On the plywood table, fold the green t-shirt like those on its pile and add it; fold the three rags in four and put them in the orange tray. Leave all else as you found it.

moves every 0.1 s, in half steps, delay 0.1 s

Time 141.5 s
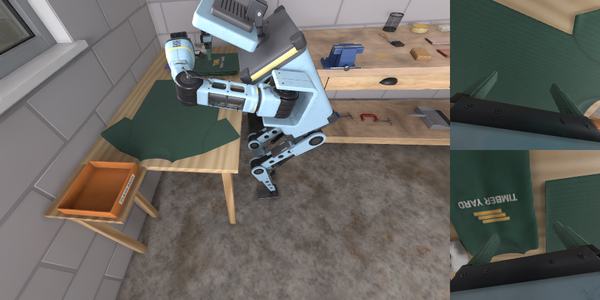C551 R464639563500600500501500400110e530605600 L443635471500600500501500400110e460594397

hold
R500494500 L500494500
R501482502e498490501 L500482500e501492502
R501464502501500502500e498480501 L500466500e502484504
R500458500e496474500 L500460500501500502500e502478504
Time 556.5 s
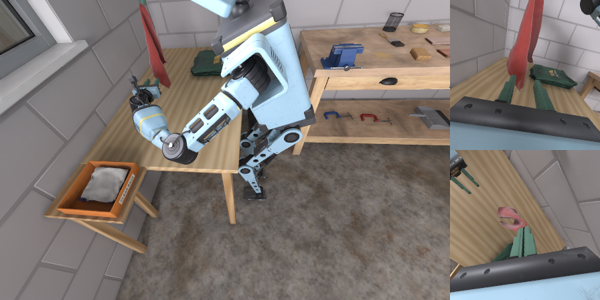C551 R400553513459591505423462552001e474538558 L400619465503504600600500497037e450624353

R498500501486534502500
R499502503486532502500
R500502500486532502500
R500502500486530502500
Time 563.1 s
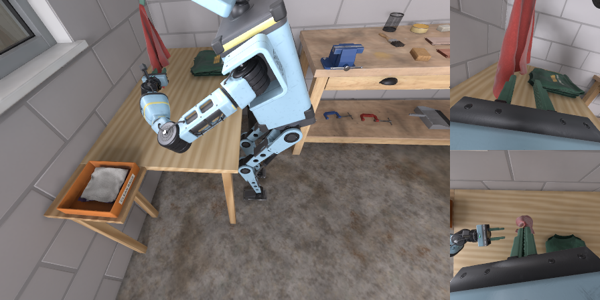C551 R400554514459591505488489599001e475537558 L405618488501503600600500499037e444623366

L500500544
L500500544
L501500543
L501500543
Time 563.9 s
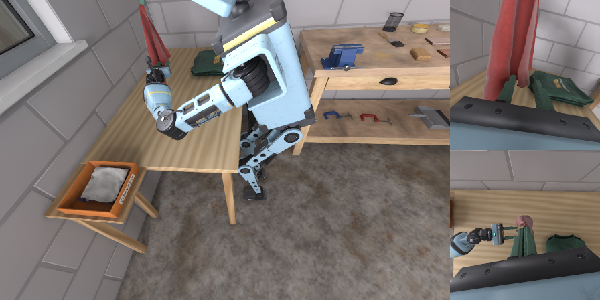C551 R400554514459591505488490599001e475537558 L405618506501504600600500499037e439622382

L502508514
L501504506
hold
L500500500
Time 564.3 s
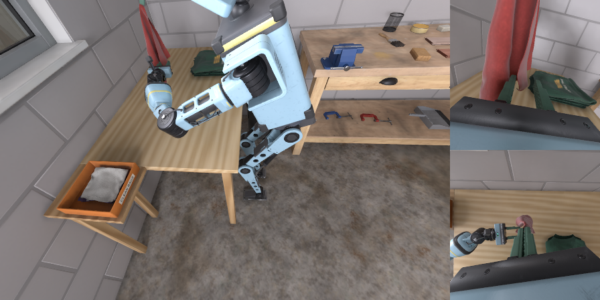C551 R400554514459591505488490599001e475537558 L406619509501504600600500499037e439622385

hold
hold
hold
hold
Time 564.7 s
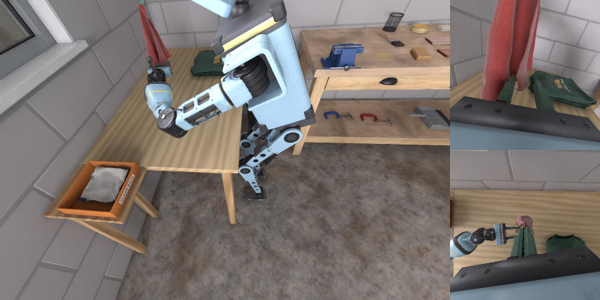C551 R400554514459591505488490599001e475537558 L406619509501504600600500499037e439622385

hold
hold
hold
hold
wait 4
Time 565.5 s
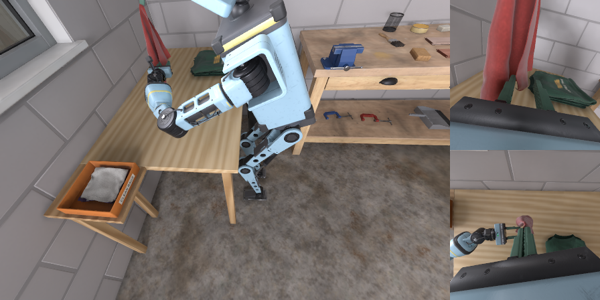C551 R400554514459591505488490599001e475537558 L406619509501504600600500499037e439622385

hold
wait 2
L498500501500500500487
L496500500500500500477
L496500500
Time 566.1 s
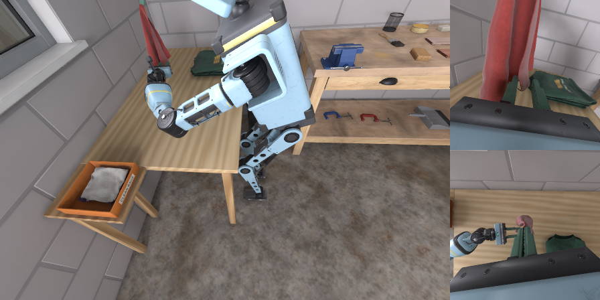C551 R400554514459591505488490599001e475537558 L405619509501504600600500499020e439622385

L494500501500500500493
L496500500500500500493
L497500499500500500495
hold
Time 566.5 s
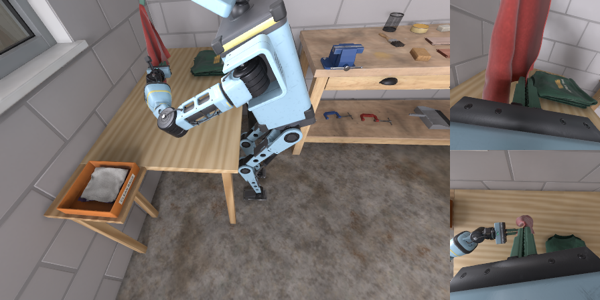C551 R400554514459591505488490599001e475537558 L404619509501504600600500499002e439622386

hold
hold
hold
hold
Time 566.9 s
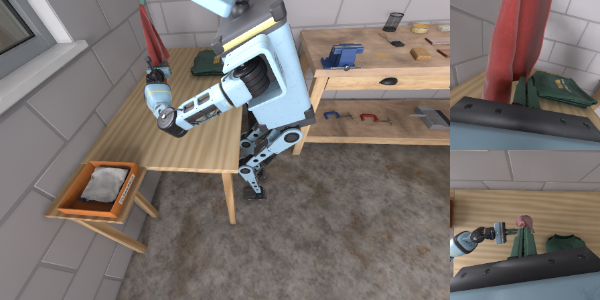C551 R400554514459591505488490599001e475537558 L404619509501504600600500499002e439622386

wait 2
R502504499497504499500 L500498485497500499500
R506506499492508497500 L502494469496500500500
R511510500488512497500 L502490451492500501500
R513512501486516498500 L506490440489502500500
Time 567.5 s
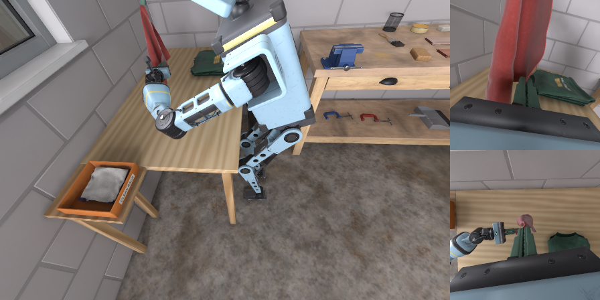C551 R401555514461592503492493599001e475537559 L404618504501506600600500499002e439621382

R516514502485518496500 L509488435488502499500
R517512499485518496500 L509486437487500499500
R520512496484520494500 L509484437485500500500
R521512493486520493500 L511486436483502501500
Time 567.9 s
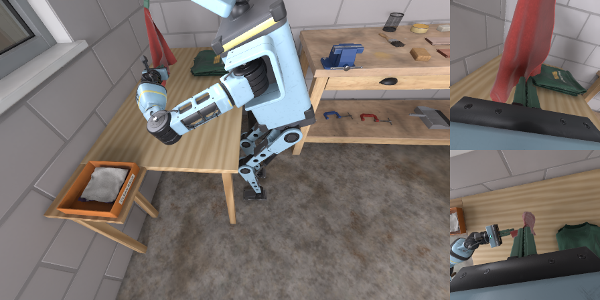C551 R404558514463593498505505600001e476539562 L406616490501515599600500499002e438612368

R522514490485520491500 L514486437480502500500
R523512488485520491500e511500510 L514484437480502500500
R526514484485520491500 L515482439480502500500
R527514482485520491500 L517482440480502500500e515438454
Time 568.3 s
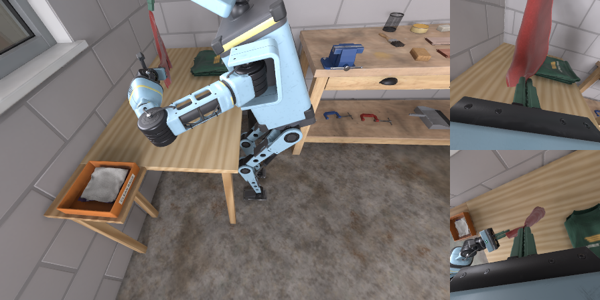C551 R409561511468594492521515597001e478540565 L409612477502529596600500498002e439599355

R530516483485520491500 L517482440480502500500e518440457
R530518483484520489500 L520480441478504501500
R530520483486520489500 L521478443478504501500
R530524484490520487500 L521478443477504502500
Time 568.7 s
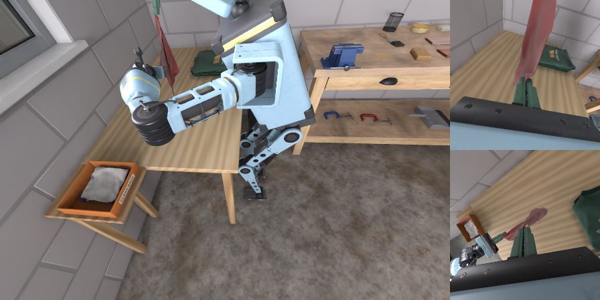C551 R415564507473595486536523590001e480541567 L413608464503543590600500497002e443587345

R532526484490522487500 L521476443477504502500
R534530483490522487500 L523474444476504500500
R536532482490520487500 L525474447476504500500
R537532484490520487500 L527474451477504502500
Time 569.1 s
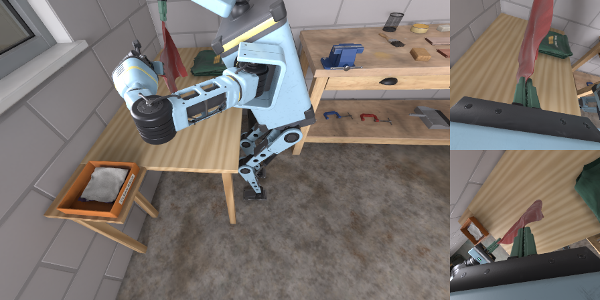C551 R422570504480596483552526581001e481542570 L418603451504558581600500494002e448577339

R537534484490522487500 L528476455477504502500
R537536484492522486500 L530478458477504502500
R537538484494520485500e497522512 L530480463475504502500
R537538484495520485500e493524510 L530480465475504502500e512460497
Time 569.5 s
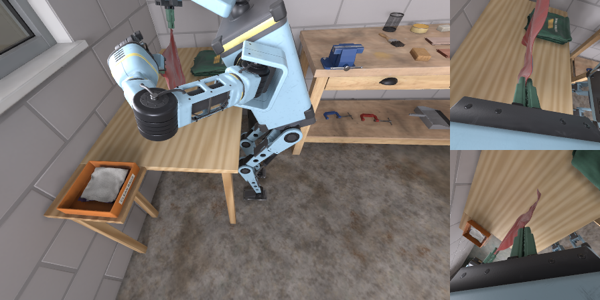C551 R430578500486597479567525570001e482545573 L424598442505571570600501492002e453570335

R537540486495522485500 L532480468474504501500
R537542486495522485500 L535482471474502501500
R534538487496518486500 L533484477478502501500
R530534489497516488500 L527488482481502502500
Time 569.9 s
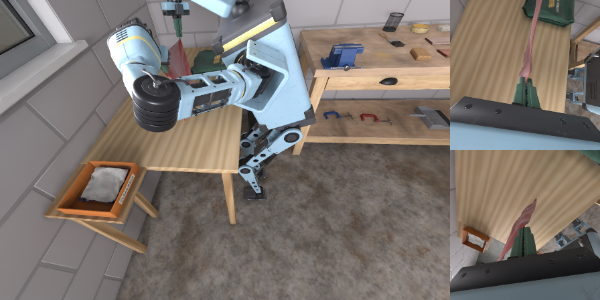C551 R438587497494597477580519557001e482549575 L431594435505583555600500490002e456562334

R523526492499512492500 L520492487486502502500
R515520495498508495500 L514494492490502502500
R507510497498504496500 L509496496496502500500
hold
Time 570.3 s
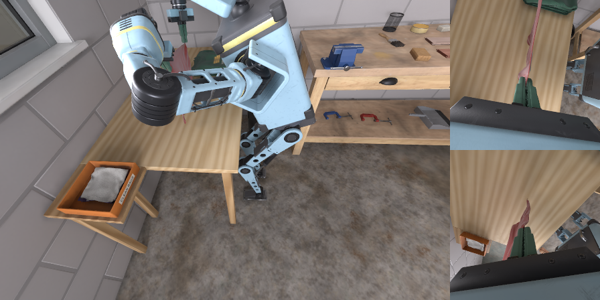C551 R443592495497597476585515551001e482551576 L435592432505588547599501489002e457559335

hold
hold
hold
hold
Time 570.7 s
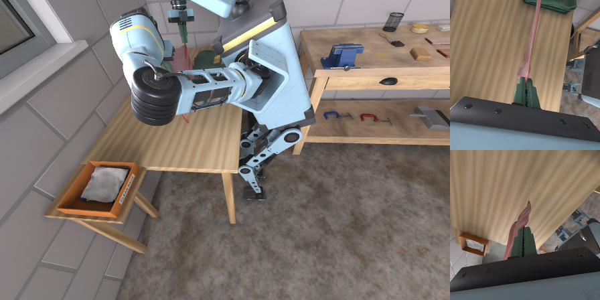C551 R443592495498597476585515551001e482551576 L435592432505588547599500488002e457558335

hold
hold
hold
hold
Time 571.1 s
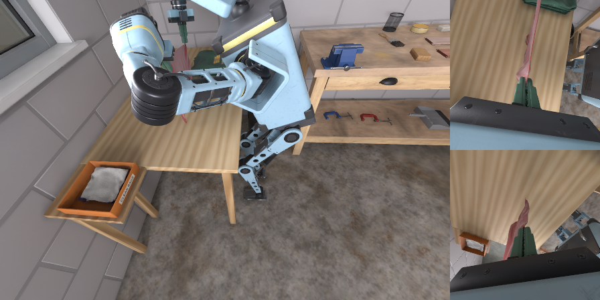C551 R443592495498597476585515551001e482551576 L435592432505588547599500488002e457558335

hold
hold
hold
hold
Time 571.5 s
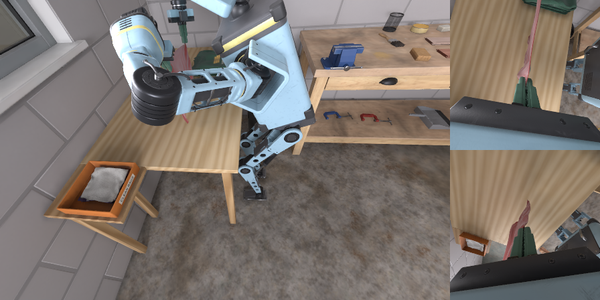C551 R443592495498597476585515551001e482551576 L435592432505588547599500488002e457558335

hold
hold
hold
hold
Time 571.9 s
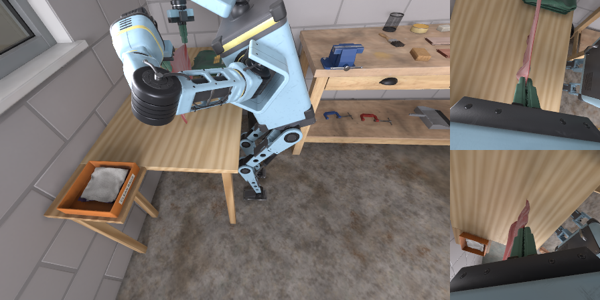C551 R443592495498597476585515551001e482551576 L435592432505588547599500488002e457558335

hold
hold
hold
hold
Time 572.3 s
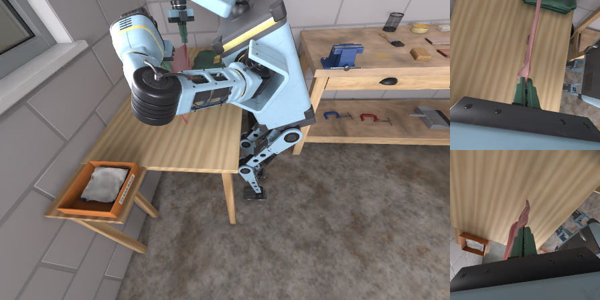C551 R443592495498597476585515551001e482551576 L435592432505588547599500488002e457558335

hold
hold
hold
hold
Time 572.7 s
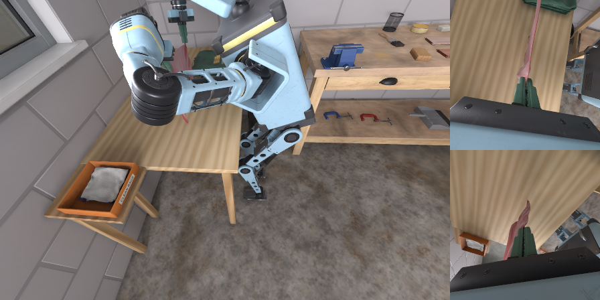C551 R443592495498597476585515551001e482551576 L435592432505588547599500488002e457558335

hold
hold
hold
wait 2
R505510502 L504514500
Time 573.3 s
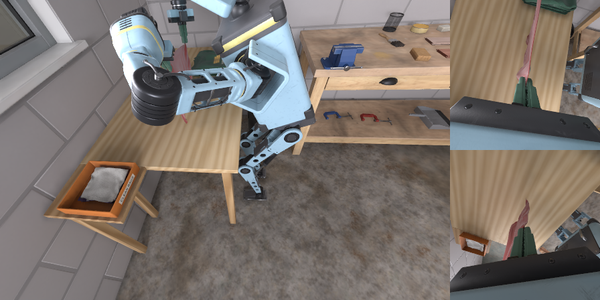C551 R443592495498597476585515551001e482551576 L435592432505588547599500488002e457558335

R510524502 L511530500
R510538502 L511548500
R505546502 L504558500e499518494
R493548503500502500500 L492562501e495520498
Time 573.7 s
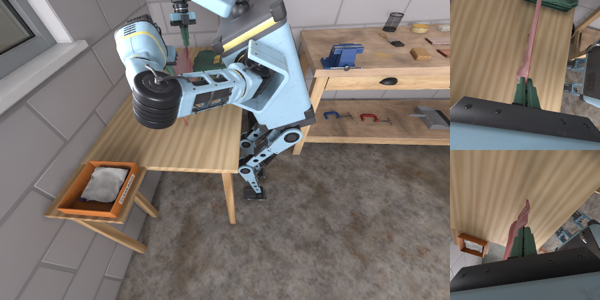C551 R444597496497597476585515551001e482553577 L437598432505588547599500488002e457561334

R477546503 L477558503e490518502
R460540504 L460546504
R446532506 L448534506
R442530508e479510487 L441530506
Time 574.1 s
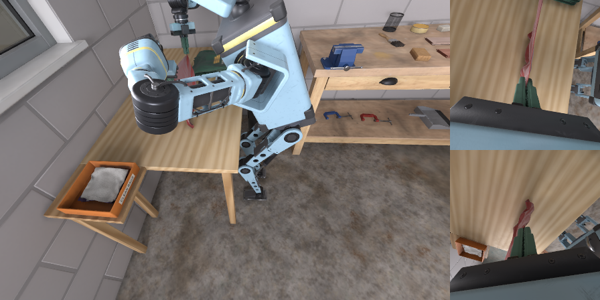C551 R440606496497597476585515550001e480557578 L432610433506588547599500488002e455565335

R442530508 L443528505
R441530506 L445530504
R441532506 L444528507
R442530508 L444528507
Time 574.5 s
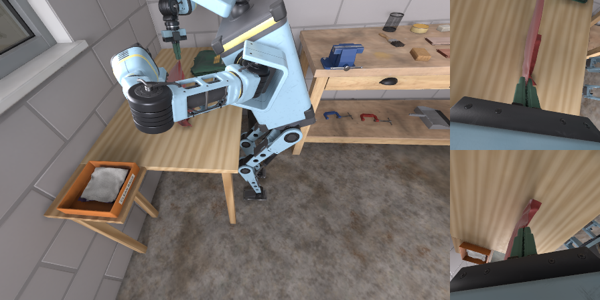C551 R427613498498597476585515550001e474560574 L420616434506588547599500488002e450568339

R442530508 L446530506
R442532508 L448532506
R444534507501500502500 L448532506e481510526
R446536506502500504500 L448534506500500504500
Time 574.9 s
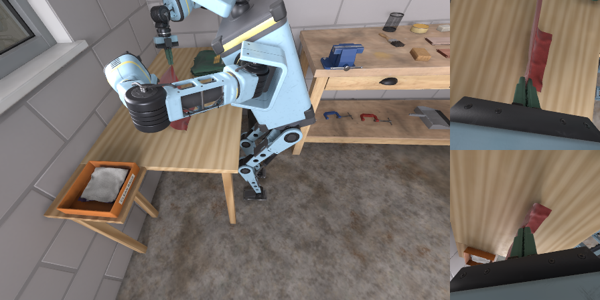C551 R415620499498597476585515550001e469564570 L408623436506588547599500488002e445572344

R446538506500500504500 L450534505501500506500
R446540506501500506500 L452538506500500504500
R449542507501502506500 L452538506500500504500
R450544505501502506500 L452540506501500506500
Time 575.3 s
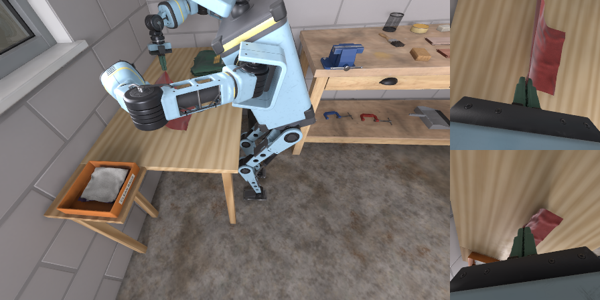C551 R403628501495597476585517551001e464569566 L397630437503588547599503488002e441576350

R450544507501500506500 L454540505501500506500
R450544507502500505500 L454542505501500506500
R450544507502500505500e479520472 L454542505501500506500
R450546507501500506500e482520473 L454542505501498506500
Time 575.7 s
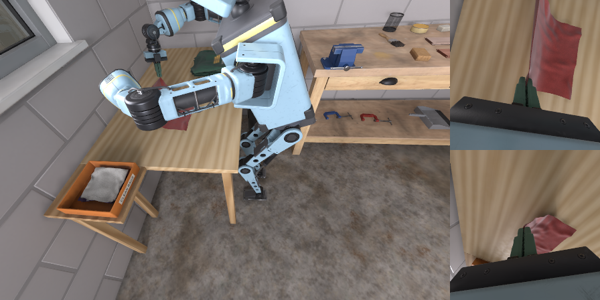C551 R392638502491597477584520550001e459575561 L387639438500588547599506488002e438581355

R452546506501500506500 L456542504501500506500
R452544506501502506500 L457542506501500506500
R454550505501502506500 L459546505501500506500
R456550504501500508500 L459546505501500508500
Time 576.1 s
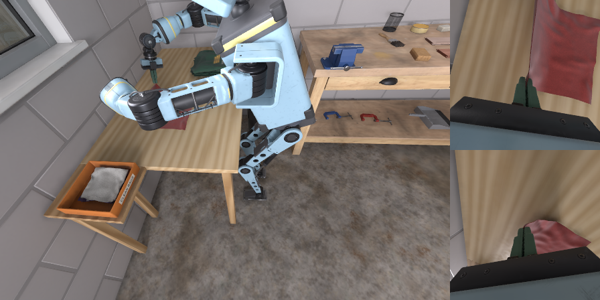C551 R382648503487597477583523551001e455580555 L377648439496588548599510488002e435587362

R459548505501500508500 L460546504501500508500
R461544506501500506500 L464542503
R467538506500500504500 L470536502500500504500
R477528503 L479528503500500504500
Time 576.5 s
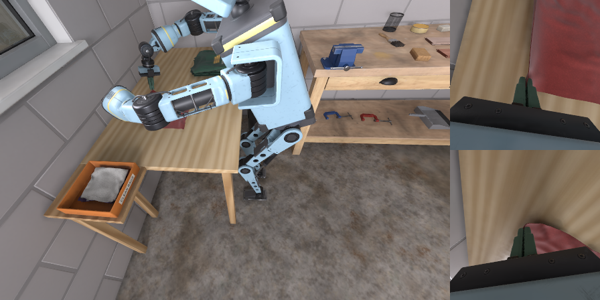C551 R373658504483596478582527551001e451588548 L369658440493587548598515488002e433594369

R486520502502502504500 L486518502
R492510501 L492508501501498502500
L497502499
hold
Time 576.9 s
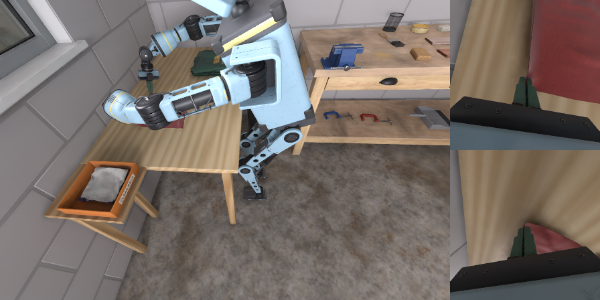C551 R369663505481596478582528550001e450592544 L365662441491587549598517489002e433597373

hold
hold
L500500500
R503492501 L502492499
R508478499501500502500 L506478499501500502500
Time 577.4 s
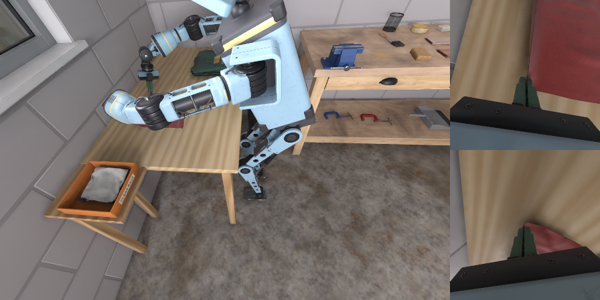C551 R369663505481596478582528550001e450592544 L365662441490587549598517489002e433597372

R516464497 L514462498500500504500
R525450498500500504500 L525450498500502504500e505458463
R536448497500500504500 L533448496500502504500
R544452496501500506500 L541452495501500506500
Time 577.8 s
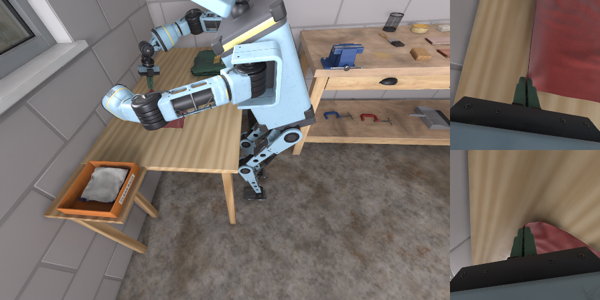C551 R373654504478595478581530551001e452586550 L369654440488587549597520488002e434592367

R551460493501500508500 L548460494501500508500
R556468493501500508500 L552466494503500507500
R558474492501500506500 L556472493501500508500
R559478494501500506500 L557478495501502508500
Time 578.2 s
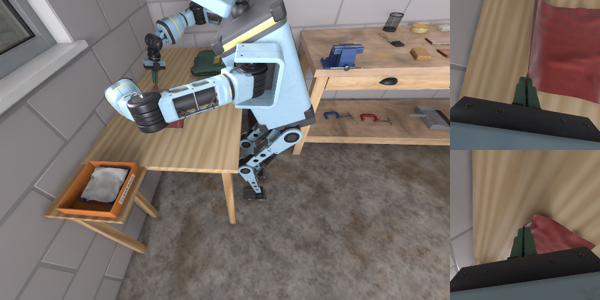C551 R385646503472594479579534551001e458578561 L380646439483585549596526489002e437584356

R560484493500500509500e532474538 L559484494501502506500
R562492492500500509500e530476533 L560492493501500506500
R562502492501500508500 L559498494501500508500
R562510492501500508500 L559510494501500508500
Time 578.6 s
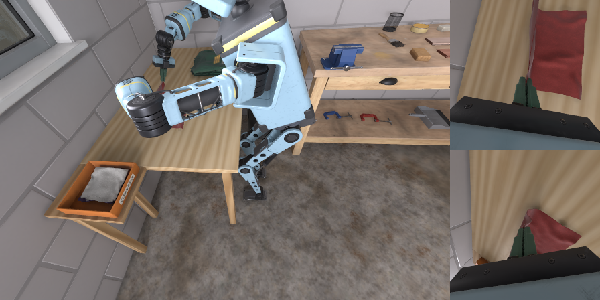C551 R398643501466592479577539551001e465573569 L393643438478584550594531489002e442580347

R560518493501500506500 L558518492501500508500
R558522492501500506500 L557522495501502508500e516504478
R558528492501500506500 L555526496501502506500
R557532495501500508500 L554530494501500506500
